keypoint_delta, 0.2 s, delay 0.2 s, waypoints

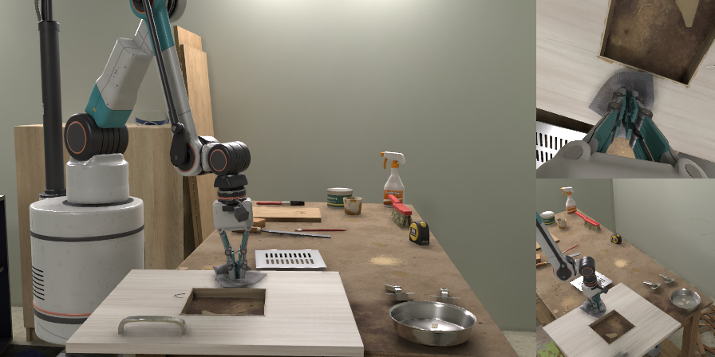R -68 370 1278, 7 100 0, -100 7 -6, 7. Camera 414, 0 13 99, 100 0 0

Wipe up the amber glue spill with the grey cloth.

R504502507496500498505499498
